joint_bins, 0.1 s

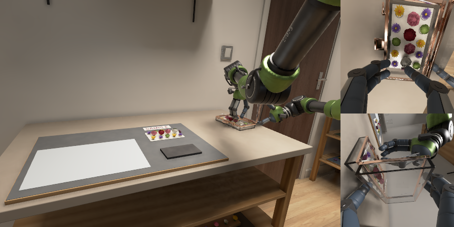R joints 19 21 61 57 -84 -91, 648 -175 79, 41 91 11, 2 -13 99, 104, tips 0 -61 146, 12 60 147, -12 60 147. L joints -22 34 66 35 -80 120, 638 -67 61, 0 0 -100, 14 -99 0, 27, tips 0 23 146, 12 -22 147, -12 -21 146. Torso joints 627. Base. Camera -140 607 337, 90 -35 -28, -35 -94 4

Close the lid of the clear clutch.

128 128 128 128 128 128 180 128 128 128 128 128 128 128 128 128 127 128 130 127 127 130 55 128 128 128 128 128 128 128 128 128 128 128 128 128
